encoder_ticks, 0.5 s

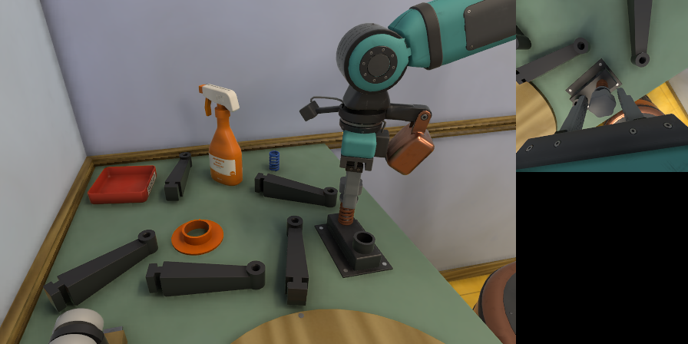R joints 0 6 104 0 70 -167, 699 1 100, -1 0 -100, -22 -97 0, 54. Camera 837 494 424, 4 -86 -50, -100 -4 -1
2048,2116,3235,2049,2842,147,54

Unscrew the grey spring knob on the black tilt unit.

2049,2115,3234,2051,2842,825,54
